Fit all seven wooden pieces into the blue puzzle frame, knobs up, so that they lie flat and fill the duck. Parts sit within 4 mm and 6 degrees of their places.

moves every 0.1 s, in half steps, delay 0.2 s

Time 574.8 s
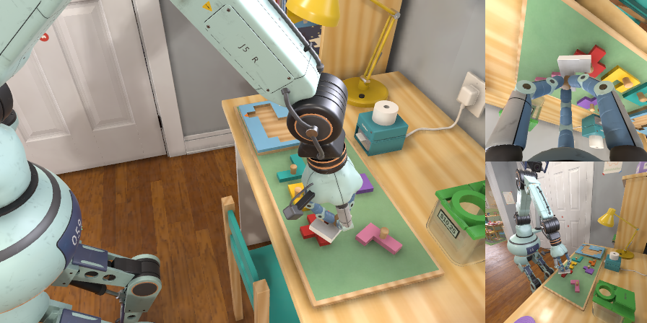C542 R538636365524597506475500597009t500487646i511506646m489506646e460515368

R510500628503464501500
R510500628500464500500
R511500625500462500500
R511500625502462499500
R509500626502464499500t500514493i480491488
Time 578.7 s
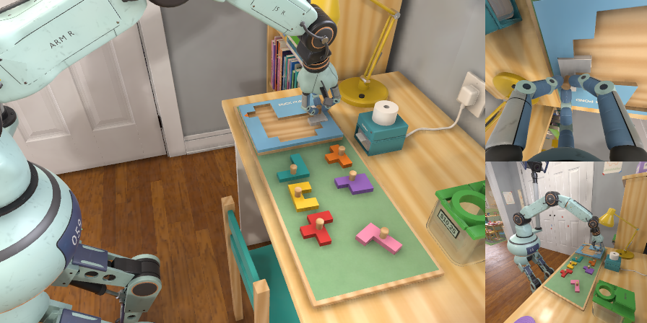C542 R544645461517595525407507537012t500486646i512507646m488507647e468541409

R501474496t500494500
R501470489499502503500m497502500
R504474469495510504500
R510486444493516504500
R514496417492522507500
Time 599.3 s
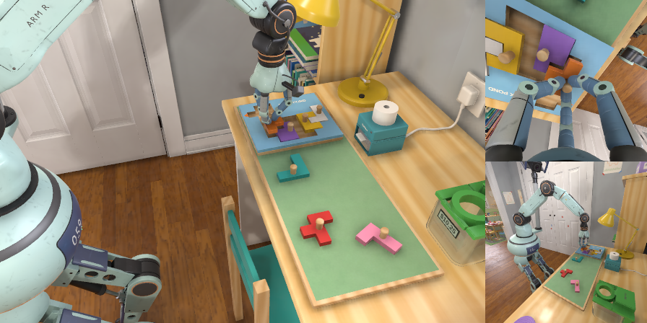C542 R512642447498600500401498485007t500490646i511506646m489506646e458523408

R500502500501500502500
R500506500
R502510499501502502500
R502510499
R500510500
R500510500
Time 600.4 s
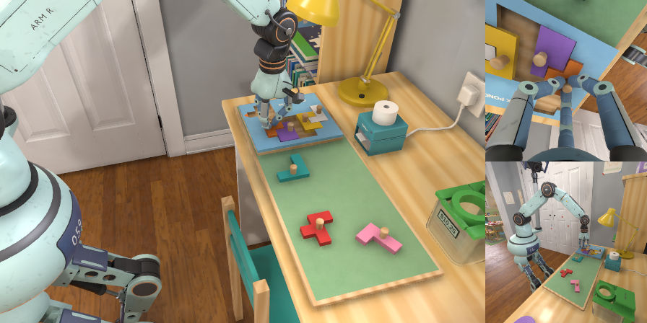C542 R512646447497600500401497486007t500490646i511506646m489506646e459526409

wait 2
Rt500508496i487495493m513494493
R500500500t500501499i498499499m502499499
Rt500498500i501501500m499501500
R500498500t500496500i503502500m497502500
R500490500t500492500i506504500m494504500
R500480500t500490501i508505500m492505500
R499470498i506503500m494503500
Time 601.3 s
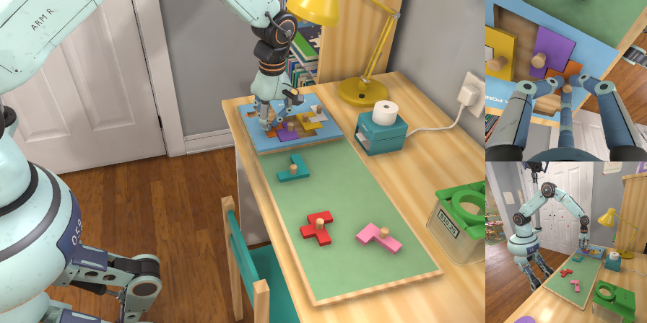C542 R511646447497600500401497486012t500487646i513507647m487508647e459526409

R501464496m497501500
R504470482500506500500t500499500
R509480463500514500500
R515492438500524500500
R522498416500532500500
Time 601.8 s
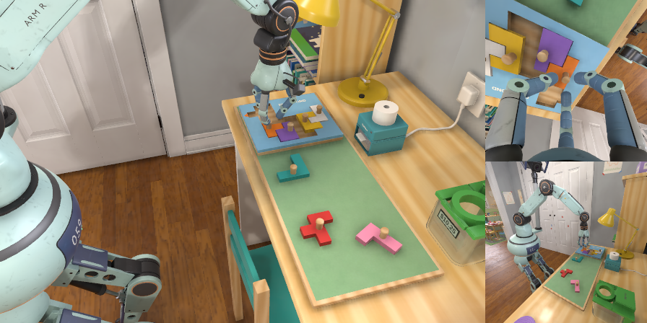C542 R512639445497600501401497488029t500478647i520511646m480511647e457522406

R526500398500540500500
R529500387499544498500
R530500382499546498500
R529500380497546499500
R530500382497544499500
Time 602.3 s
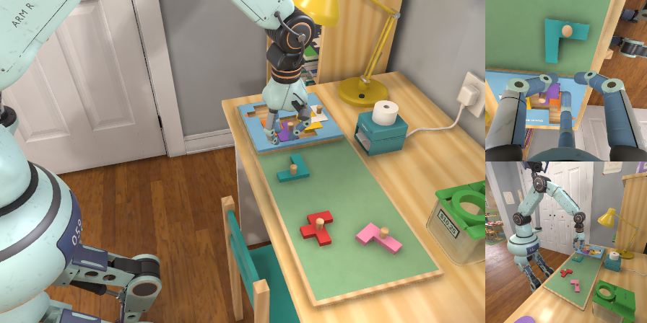C542 R518638421498600502402498520029t500478647i520511646m480511647e459518395

R530500384497544499500
R530500384497546499500
R529502387498544501500
R525510401498538501500
R520518421497530499500
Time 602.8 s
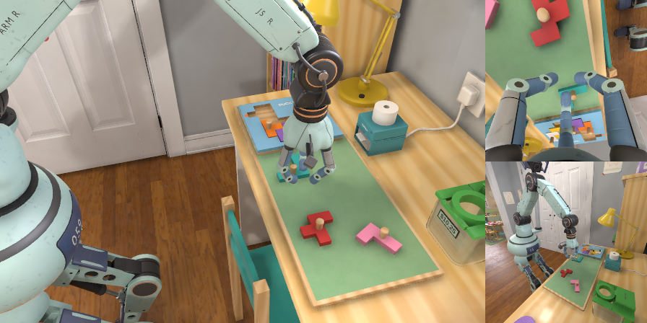C542 R527638389500600501420499560029t500478647i520511646m480511647e462517380

R514520447497520499500
R508518468497512499500
R504510486500506500500
R501502496500502500500
hold
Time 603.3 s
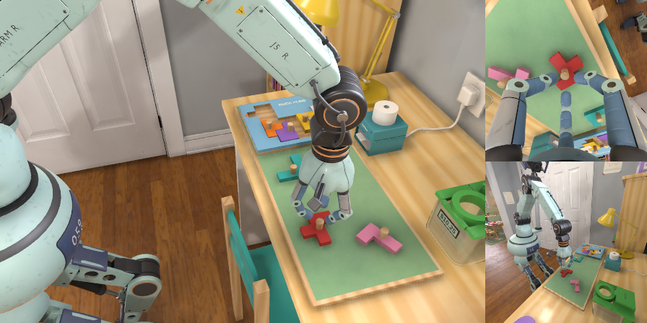C542 R532642370500600500437500578029t500478647i520511646m480511647e466522372

hold
hold
hold
R500514500t500505500i496498500m505498500
R500526500500498500500
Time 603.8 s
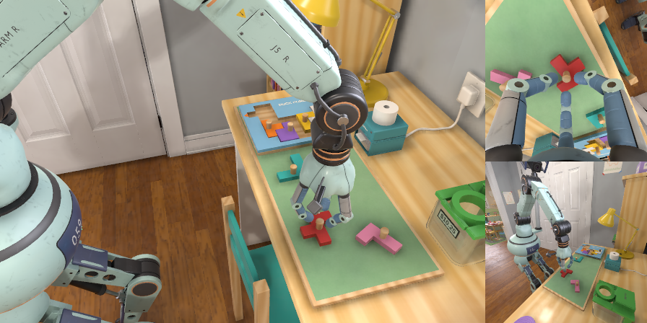C542 R532642369500600500438500579029t500478647i520511646m480511647e466522371

R502528499t500505500i496498500m505497500
R502522499t500505500i496498500m505497500
R500512500t500505500i496498500m505497500
R500506500t500505500i496498500m505497500
Rt500505500i496498500m505497500
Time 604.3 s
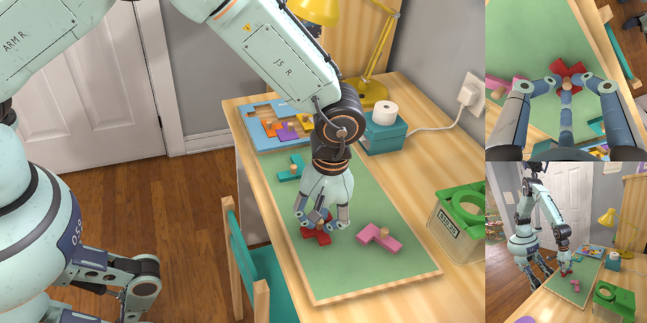C542 R532648369500600500437500578016t500485647i515508647m486508647e468525371

Rt500503498i496498497m505497497
Rt500508495i488493493m512493492
Rt500513492i481489488m518489487
R500498500t500514492i481489488m519489487
R500488500m518490488
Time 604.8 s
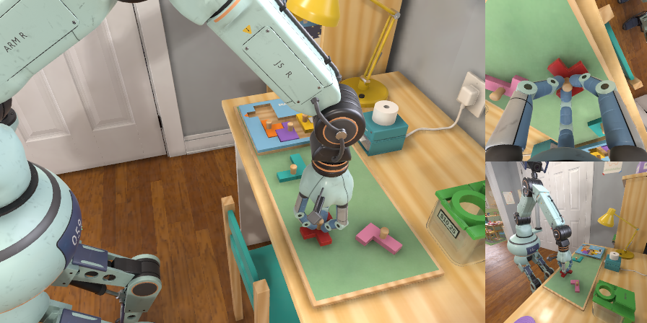C542 R532648369500600500437500578009t500489646i512507646m490506646e469526371

R498476501
R498462501
R501454502
R498460511
R493470523
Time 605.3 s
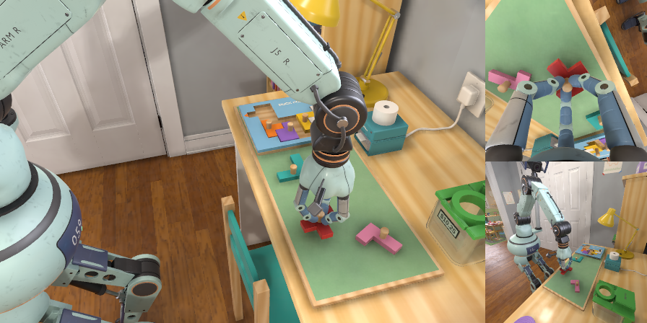C542 R532642369500600500437500578007t500489645i512506646m491505646e467523371

R488484544
R485494567
R479500592
R474500610502502499500
R470500622
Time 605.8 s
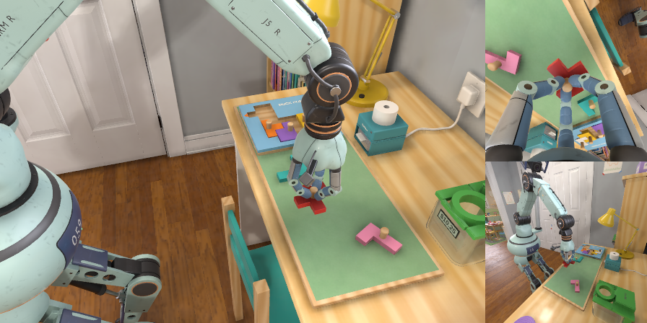C542 R529637381500600500438500578007t500489645i512506646m491505646e463518376

R469500625
R469500625
R467500627
R467500627502502499500
R469500625
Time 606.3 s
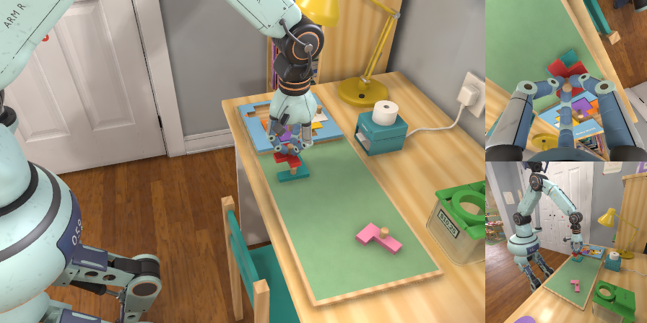C542 R520636414501600500438500579007t500489645i512506646m491505646e459516390

R471500624
R470500622503500501500
R471500613
R474500598
R481502574504500499500
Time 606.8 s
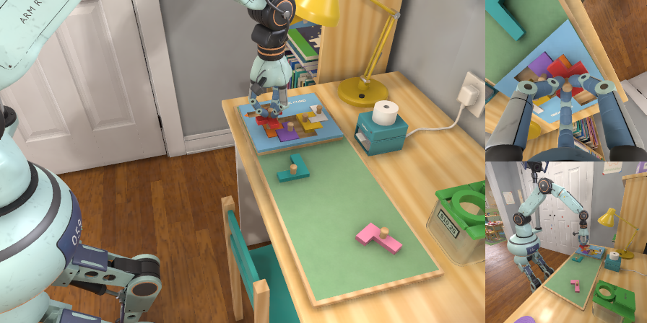C542 R511636449501600501439500579007t500489645i512506646m491505646e455520406

R486504553m518491488
R493510530
R498520511
R501524504
R500520500
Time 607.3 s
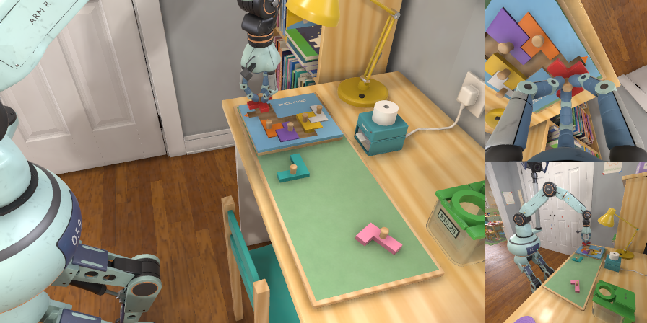C542 R507638464501600502439499579007t500489645i512506646m491505646e454524415

R500510500
hold
hold
hold
R500504500499502503500
R502508499498506505500
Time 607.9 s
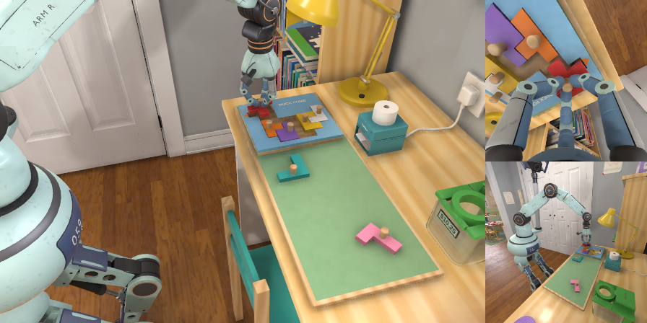C542 R507642464501600502439499579007t500489645i512506646m491505646e455526416

R502510499
R500508500
R500508500
R500510500
R500510500
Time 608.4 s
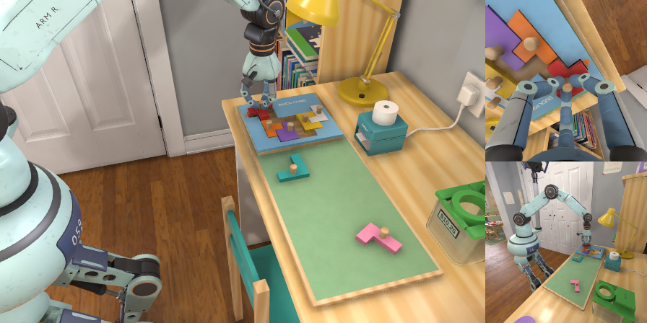C542 R507644464499600501441498581007t500489645i512506646m491505646e456528417

R498510501
R498510501
R498508501
R500504500
hold
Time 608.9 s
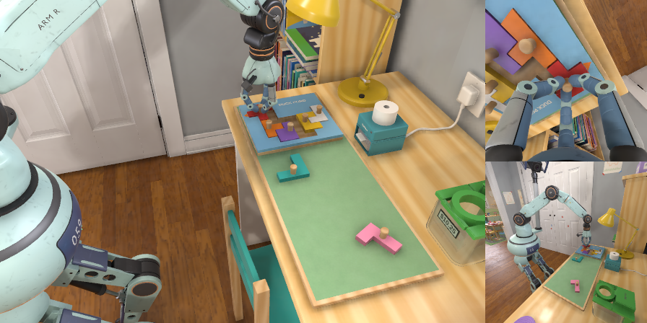C542 R507647464499600501441498581007t500489645i512506646m491505646e457530418

hold
Rt500507497i490495495m509496495
R500500500t500500501i499500500m501500500
Rt500498500i502501500m498501500
R500498500t500496500i503502500m497502500
R500490500t500491500i507504500m492505500
R500480500t500491500i507505500m491505500
R500470500i504503500m494503500
R501464496500502500500t500497500
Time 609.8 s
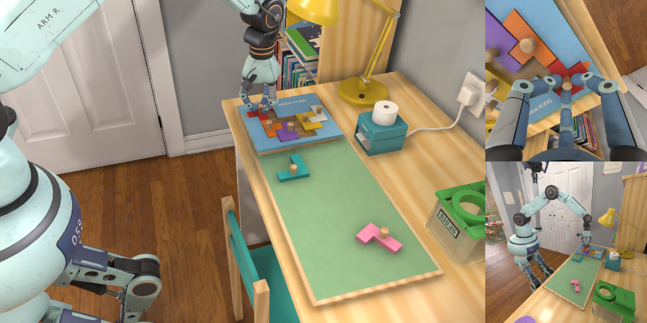C542 R507645464499600501441498581021t500482646i517509646m485509646e456529417

R507470477500506500500i500500501m499500501
R513482451498508501500
R520492423498512501500
R526498402500518500500
R529498393500520500500
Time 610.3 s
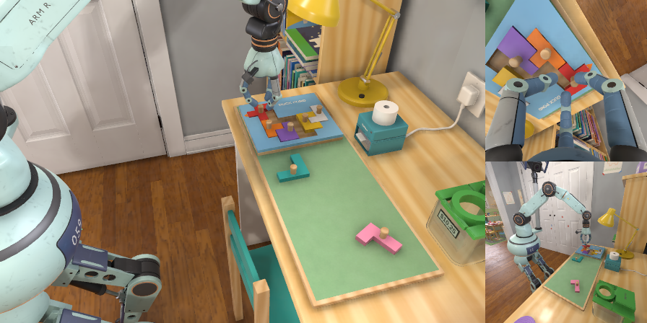C542 R509638457499600501445499583030t500477646i520511647m480511647e455524413

R531500386497520499500
R532500383497520499500
R531502388498520501500
R528510395498518501500
R525520405497516499500
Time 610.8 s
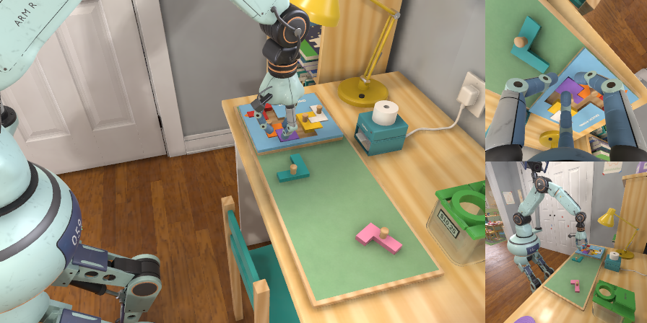C542 R518638427500600501462499592029t500477646i520511647m480511647e458519399

R517522431499512498500
R511518458500508500500
R506510481
hold
hold
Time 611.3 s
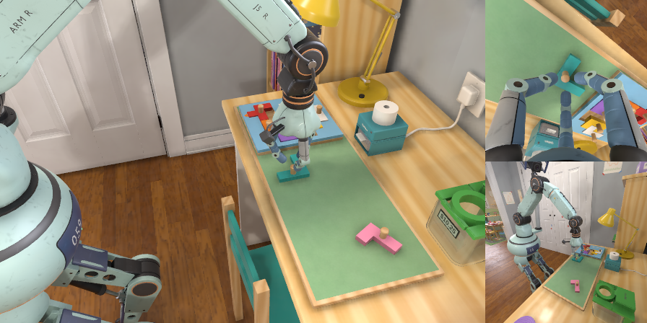C542 R523642408500600501473499596029t500477646i520511647m480511647e462520389

hold
R501512502t500504501i495497500m505498500
R501524502
R501526502t500505500i495497499m505497499
R500520500t500506500i495497500m505497500
R498512501t500506500i495497500m505497500
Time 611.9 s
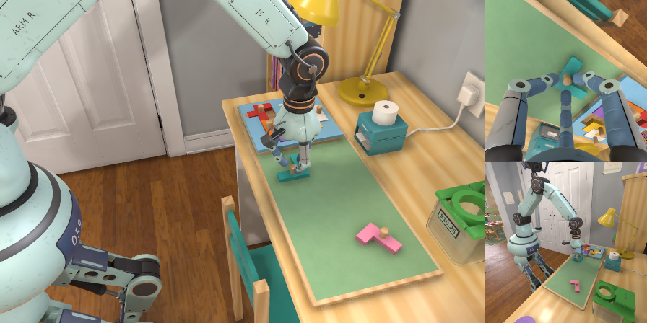C542 R523645408500600500473500596023t500480647i517510647m483510647e463522390

R498506501t500505500
Rt500502499i498499499m502499499
Rt500506497i491495495m509495495
Rt500512494i484491490m516491490
Rt500516491i480488486m520488486
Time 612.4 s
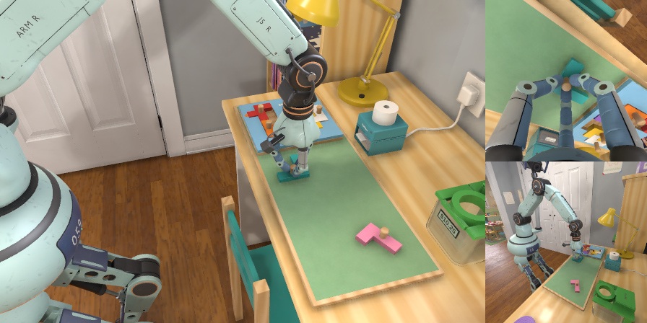C542 R523648408500600500473500596013t500486647i513507647m488507647e464523390

R500498500i481489487m519489487
R500488500m518490488
R500476500
R500464500
R499456503500502500500
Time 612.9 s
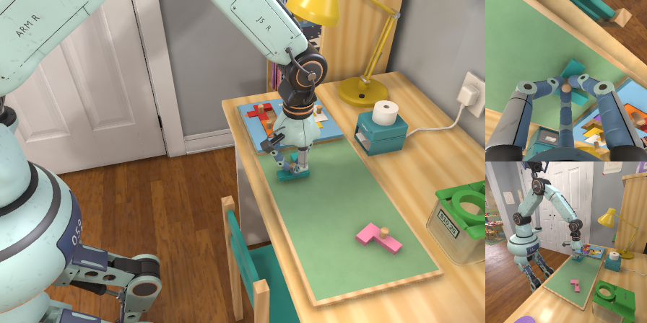C542 R523647408500600500473500596007t500489646i510506646m490506645e464523390

R498460518500514500500
R494468538500532500500
R490484569500560500500
R484494596502584499500
R482500614501596497500
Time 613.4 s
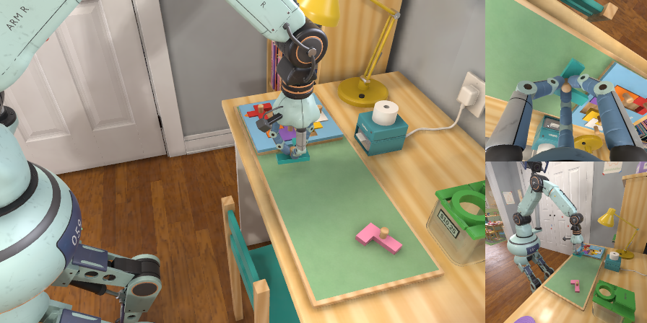C542 R522637412500600500484500599007t500489646i510506646m490506645e460517391

R481500617501600497500
R481500618502604499500
R482500616504602499500
R484502603501590497500
R485504581501572497500
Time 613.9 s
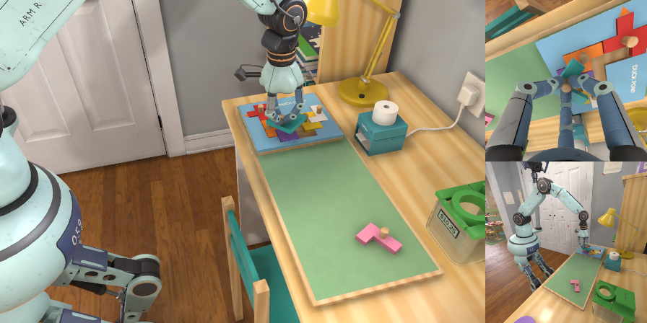C542 R517636441502600500567499575007t500489646i510506646m490506645e457521405

R491512549501544497500
R496520520502520499500
R500522506
R500520500
hold
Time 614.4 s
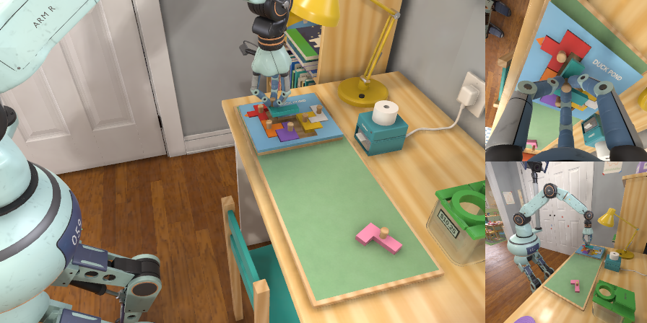C542 R514639460503600499596498528007t500489646i510506646m490506645e457527415

R500504500
R502500499
hold
hold
hold
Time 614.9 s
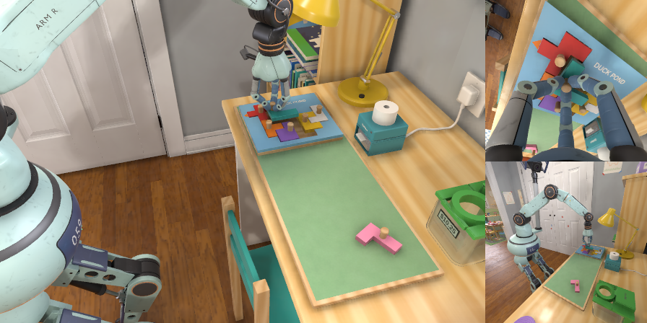C542 R514642460503600499596497528007t500489646i510506646m490506645e457529415

R500502500
R500506500501498504500
R500510500502498506500
R500510500m519491489
R500510500
R500510500
R500510500
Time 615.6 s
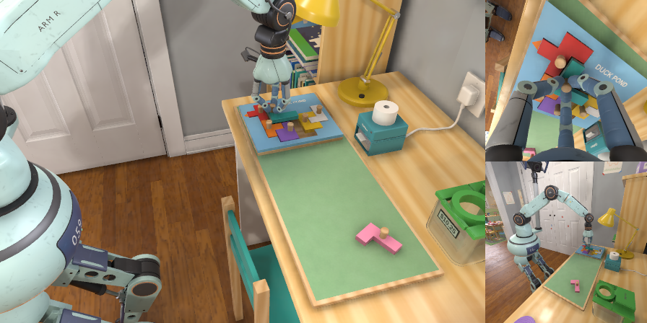C542 R514644460500600500596500529007t500489646i510506646m490506646e459530415

R499508503
R499508503
R500508500
R500506500
hold
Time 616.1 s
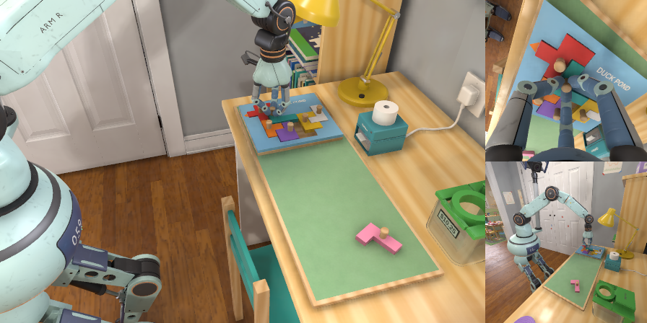C542 R514646460500600500596500529007t500489646i510506646m490506646e459532416

hold
Rt500507497i490494495m510495495
R500500500t500499500i499500500m501500500
Rt500498500i502501500m498501500
R500498500t500496500i503502500m497502500
R500490500t500492500i507504500m492504500
R500482500t500491500i507504500m492505500
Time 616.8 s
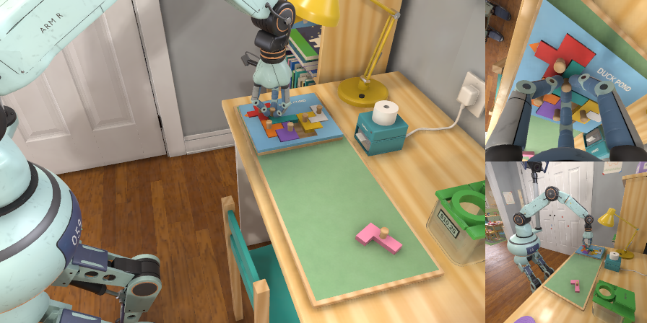C542 R514646460501600500596500529012t500486646i512507646m488507646e459532416

R500472500t500494500m494503500
R501464497
R507468485500498500500
R515480470500496500500
R523492450500496500500
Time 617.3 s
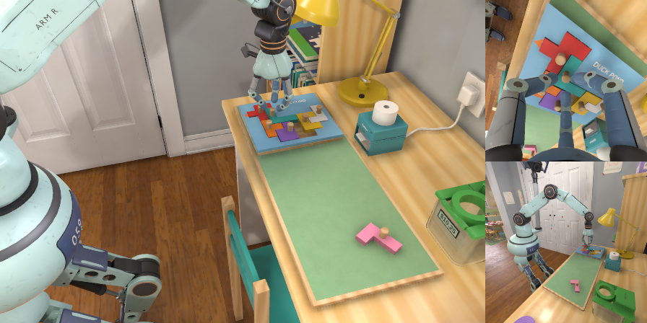C542 R514640460501600500596499529029t500478646i519511646m480511646e458529414

R533498430500494500500
R543500409500492500500
R550500394498490501500
R554500385498488501500
R557500381500488500500
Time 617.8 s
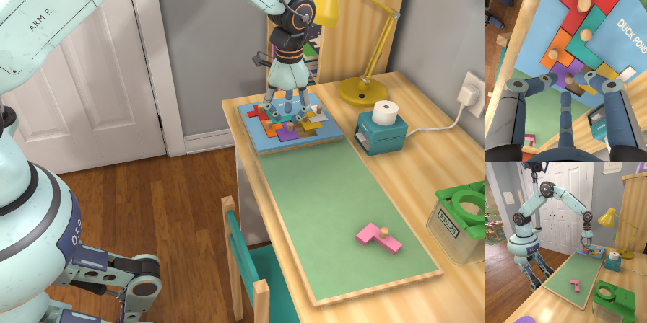C542 R523638441501600500594499535029t500478646i520511646m480511646e460526406

R558500379500490500500
R556500379498488501500
R557500381498488501500
R557500381499488498500
R557500381499490498500
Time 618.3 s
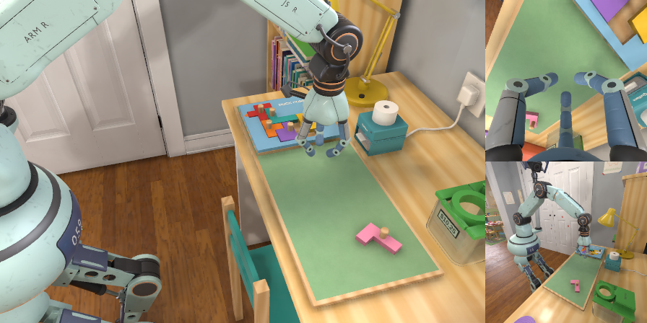C542 R539638409500600500589500545029t500478646i520511646m480511646e467528391

R557500381498490501500
R554500386498490501500
R549502397499490498500
R540510414499492498500
R531518435499494498500
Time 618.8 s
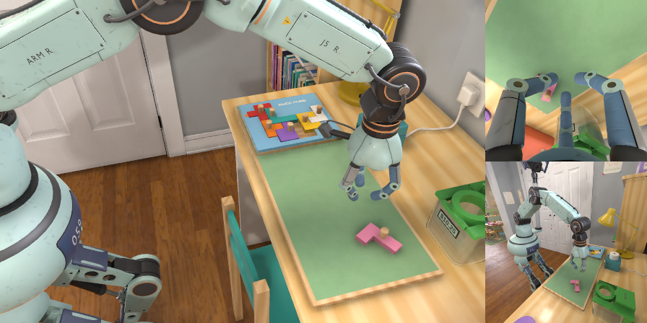C542 R555638377499600500584500554029t500478646i520511646m480511646e475538376

R521520457497496499500
R512518475498498501500
R507512489500498500500
hold
hold
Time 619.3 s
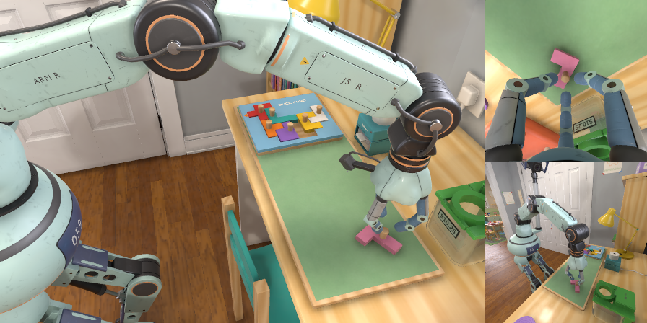C542 R561642363499600500582501558029t500478646i520511646m480511646e480549368

hold
hold
R497512499t500504500i496498500m504498500
R497524499
R497526499m504498500
R500522500t500504500i496498500m504498500
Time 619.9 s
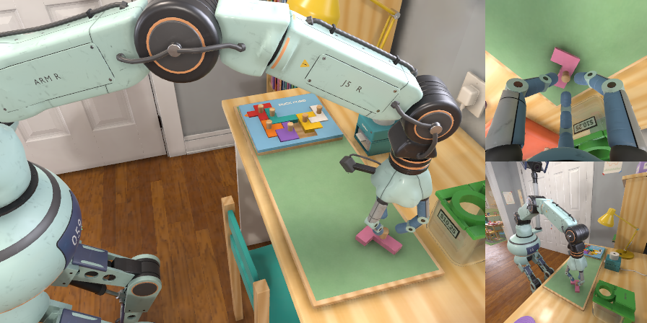C542 R561643363500600500581500558028t500478646i519511646m481511646e480550368

R500514500i496498500m504498500
R500506500t500504500i496498500m504498500
Rt500504500i496497500m504498500
Rt500504501i496497500m504497500
Rt500501499i497498498m503498498
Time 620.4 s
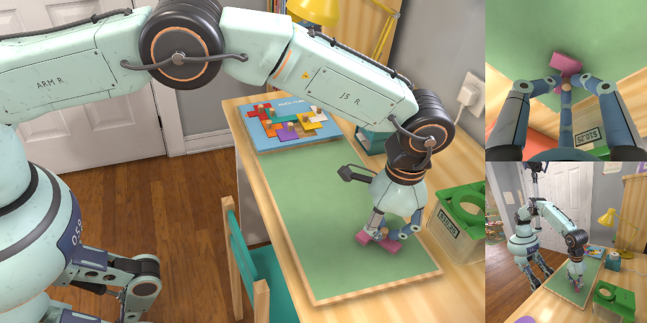C542 R561648363500600500581500558015t500484646i513508646m487508647e481552368

Rt500507496i489494493m511494493
R500498500t500513492i483490488m518490488
R500488500t500515492i482490488m519490488
R500476500m517490489
R500462500i483491490
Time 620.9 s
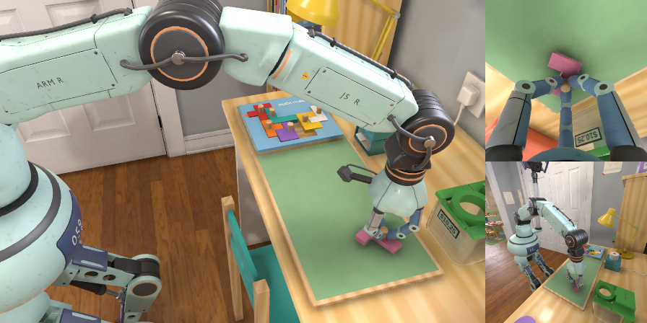C542 R561648363500600500581500558008t500487645i510506645m490506645e481552368

R500454500t500513493
R497458510500492500500
R493466522500480500500
R484482541500462500500
R478494560500446500500
